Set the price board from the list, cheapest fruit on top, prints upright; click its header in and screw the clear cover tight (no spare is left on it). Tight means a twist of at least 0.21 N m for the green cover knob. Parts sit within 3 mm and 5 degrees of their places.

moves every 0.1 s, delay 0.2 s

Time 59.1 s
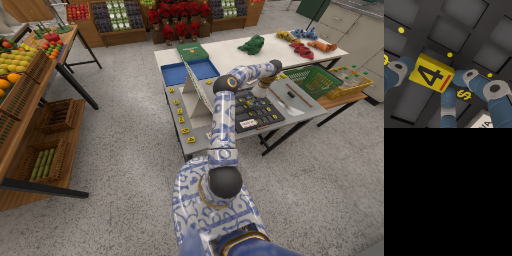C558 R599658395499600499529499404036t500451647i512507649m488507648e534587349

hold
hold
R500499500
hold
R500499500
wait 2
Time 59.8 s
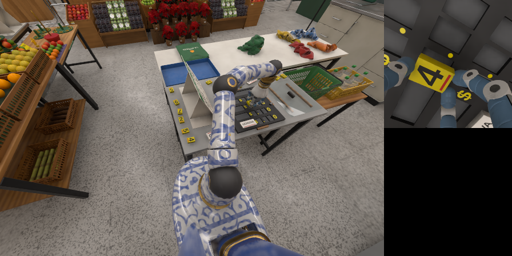C558 R599658395499600499530500405036t500451647i512507649m488507648e533587349

hold
Re504489495
Re510478490
R501499499e514474487
Re516476486
Re517478485
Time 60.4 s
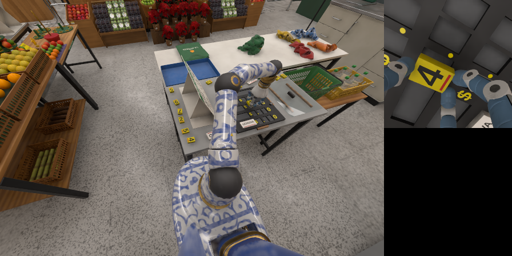C558 R599658395499600499530500405036t500451647i512507649m488507648e536582347

R500499500500500499500e518481486
Re519483486
Re520485486
Re521488487
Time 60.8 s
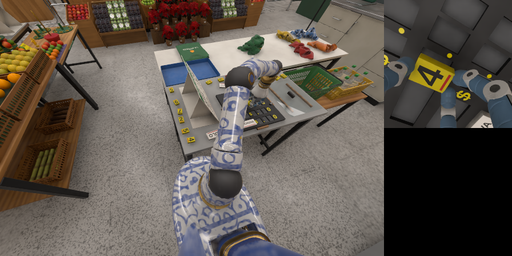C558 R599658395499600499530500404036t500451647i512507649m488507648e543573341

R500499501e515493490
Re507497495
hold
hold
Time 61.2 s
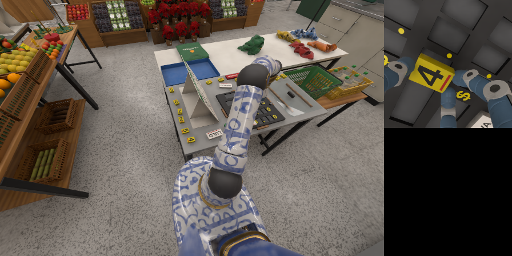C558 R599658395500600499530500404036t500451647i512507649m488507648e550568336

hold
R500507500500500499500
R500513500500500498500
R500513500
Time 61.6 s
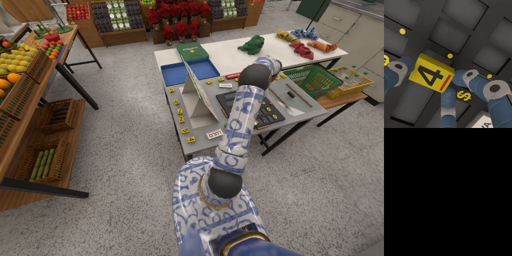C558 R599658395500600500530500404036t500451647i512507649m488507648e551568335

R500510500
hold
hold
R500501500
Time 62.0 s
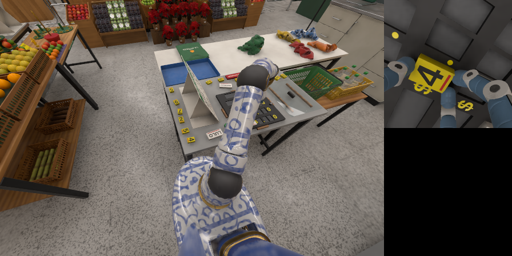C558 R599663395501600499530499404036t500451647i512507649m488507648e551569337

Rt500501499
Rt500491500i502501500m497502500
Rt500489500i504502501
Rt500489499i504503500m497502500
Rt500497500i504503501m497503500
Rt500502500i504503501m496503500
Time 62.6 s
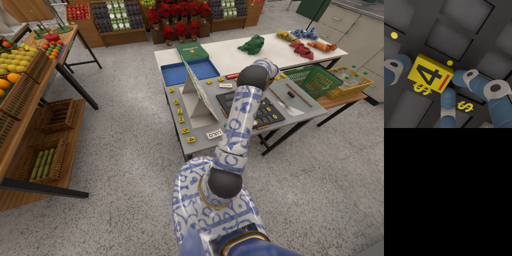C558 R599663395501600499530499404041t500443647i512507648m487508648e551569337

Rt500504501i503502502m495503502
Rt500503500i501501501m498501501
Ri499499501m501499501
Ri497498500m503497500
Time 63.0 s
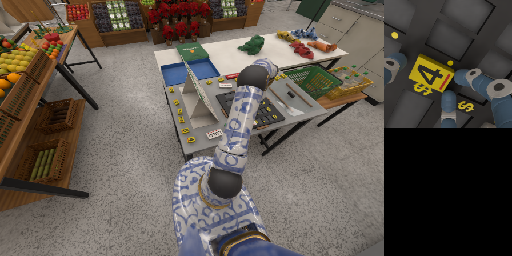C558 R599663395501600500530499404047t500441647i515509649m484511648e551569337

hold
R500501500i497498500m503497500
Ri498499500
Ri500500499m500500501
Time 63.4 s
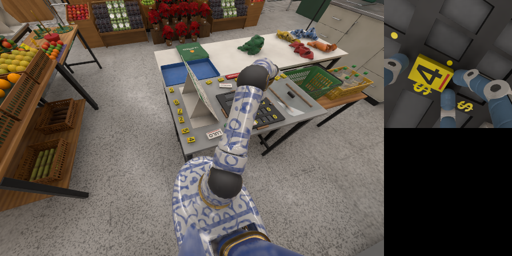C558 R599663395501600499530499404043t500443647i513507649m486508648e551569337

R499500500i502501499m498502500
R499495500i503502500m498503500
R498487500i502501500m498504499
R491477501i501501500m497502500
R490482501t500501500i502501499m498500499
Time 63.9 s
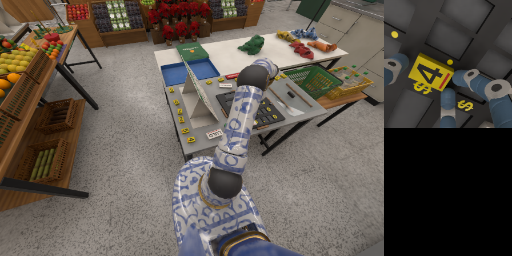C558 R599662395501600499530499404043t500443647i513508648m486509649e550569336

Ri503502500
R499500500i503502500
Ri501501499m500500499
hold
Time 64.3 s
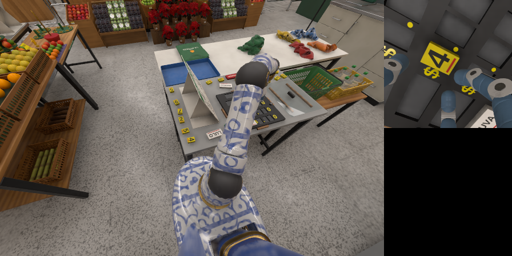C558 R596656396501600500530499404046t500443647i515509648m484510648e548566335

R495492500
R487480501
R473469502500495500500
R461463503500489500500
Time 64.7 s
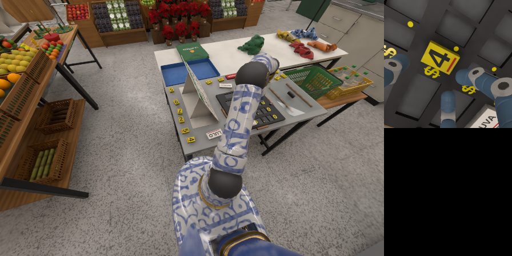C558 R595655395501600500530499404047t500444647i516510647m484510647e547565334

R453462503499483500500
R450463503499478501500
R450464504499473501500
R451464504499469501500
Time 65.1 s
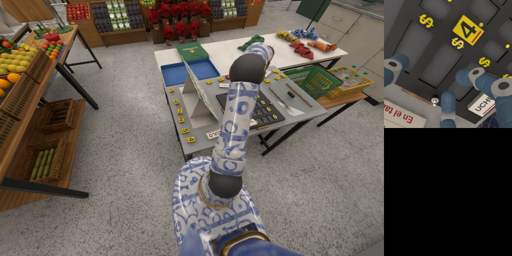C558 R580641396502600500543499410047t500444647i516510647m484510647e539556329

R453466504498466501500
R456467504498464501500
R458468505498463501500
R459469504498462501500
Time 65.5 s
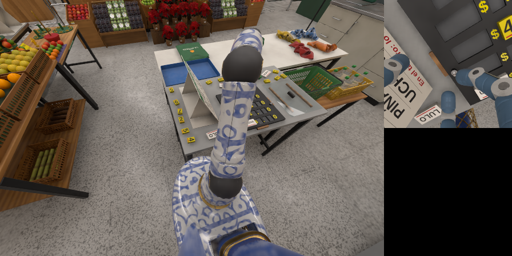C558 R560626398501600499578499437047t500444647i516510647m484510647e532550322

R459472504498460501500
R461473503498460500500
R462475503498460500500
R462477503498459500500
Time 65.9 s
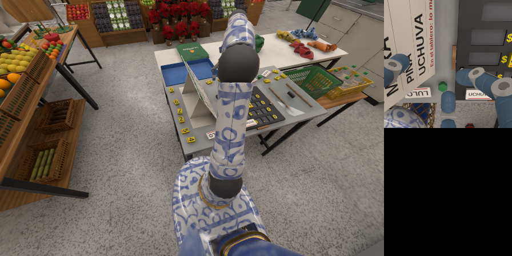C558 R542612399501600498599499489047t500444647i516510647m484510647e528548319

R462479502498459500500
R461480501498459500500
R461482500498459500500
R460485500499458499500
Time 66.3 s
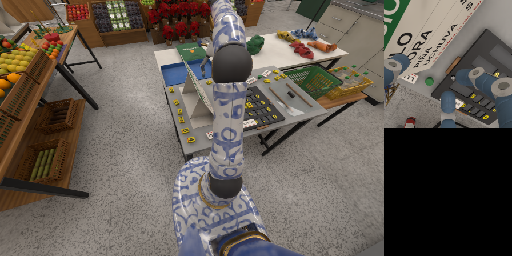C558 R526602400503600497588498547047t500444647i516510647m484510647e524548320

R459489501499458499500
R458493502499458499500
R458498504499459499500
R457504506499460499500
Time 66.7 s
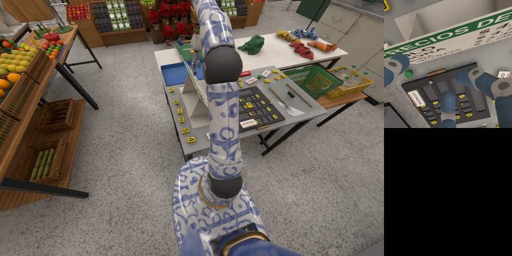C558 R509596400506600499544498590047t500444647i516510647m484510647e519550322

R455513510500461499500
R455524514500463499500
R459535517500470499500
R465545519500477499500
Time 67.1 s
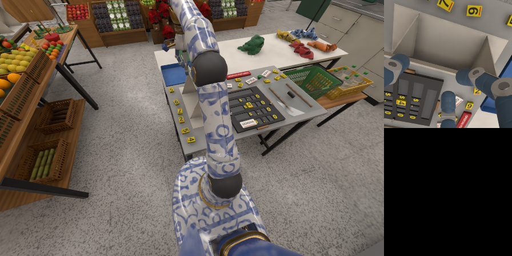C558 R490597402507600502486499599047t500444647i516510647m484510647e512556326

R472553518501484500500
R478557516501490501500
R484560513
R489563511501499500500
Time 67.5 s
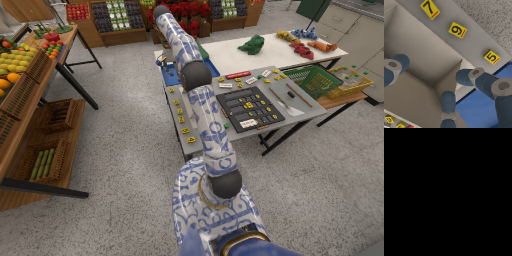C558 R475616409507600505452500588047t500444647i516510647m484510647e504566333

R493564507
R495563505
R498555503
R499544502
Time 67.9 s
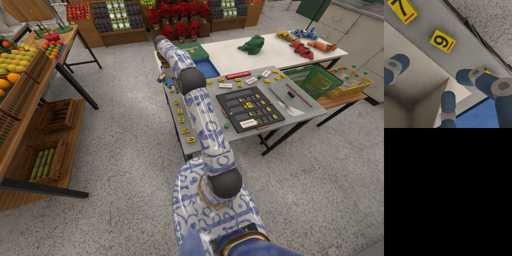C558 R469642413508600505448500585047t500444647i516510647m484510647e501574337

R501526500
R501510499
R501501500
hold
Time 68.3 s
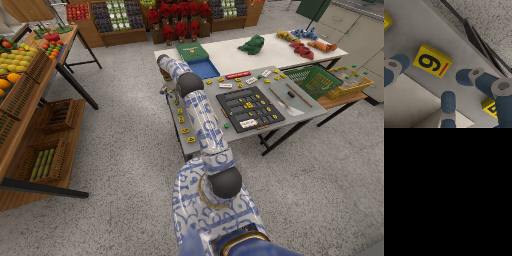C558 R468661414507600505448499586047t500444647i516510647m484510647e500579340

hold
R500502499
R500505498500500501500
R500507498
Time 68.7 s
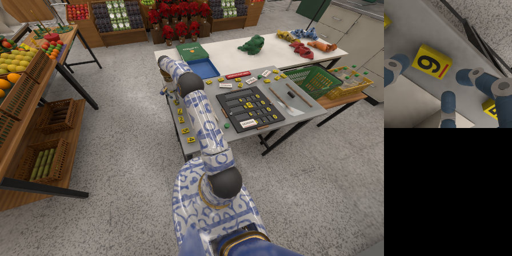C558 R468661414507600506449499586047t500444647i516510647m484510647e500579340

R500509499
R500510500
R500509500
R501505500
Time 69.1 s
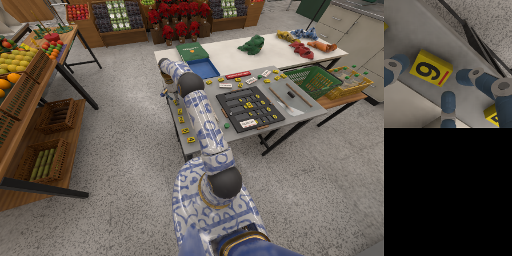C558 R468665413506600506449498586047t500444647i516510647m484510647e500579340

R500502500
hold
hold
Rt500506500i497498500m503498500
Rt500508500
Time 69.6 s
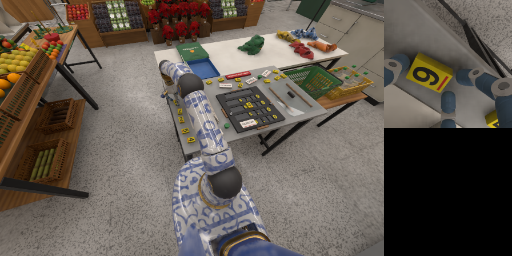C558 R468667413506600506449498586047t500444647i516510647m484510647e500580340

Rt500506500
Ri497498500m503498500
Rt500503500m503498500
Rt500504499i497498500m503497500
Rt500505499i497497500
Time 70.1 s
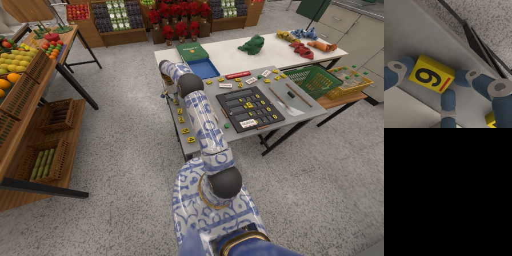C558 R468667413506600506449498586038t500450647i513508647m487508647e500580340

Rt500505499m502497500
Rt500506500i497496499m502496500
Ri497496499
Rt500506501m503495499
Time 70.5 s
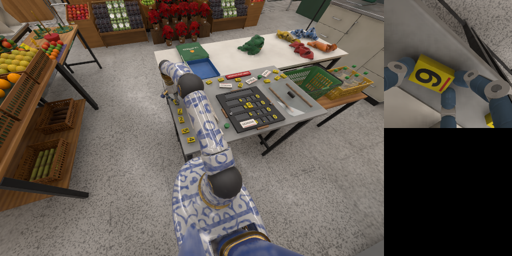C558 R468667413506600506449498586036t500451646i512508648m488507648e500580340

hold
hold
hold
R501495499
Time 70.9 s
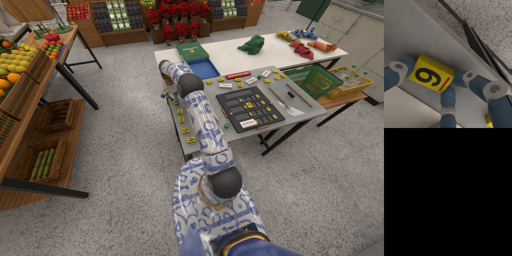C558 R468667413506600506449498586035t500451648i511507649m489507649e500580340

R501487499
R500473500
R500460500
R502448498
R505440496
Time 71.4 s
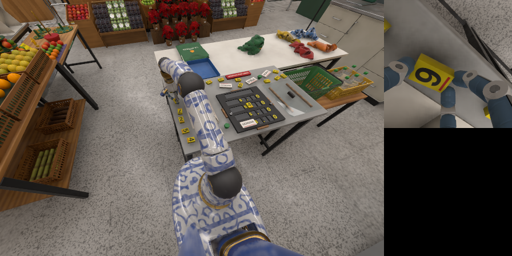C558 R468661413506600506449498586035t500451648i511507649m488507649e501578339

R507437494500501500500
R509437493500502500500
R513438491500505499500
R517440488499508499500
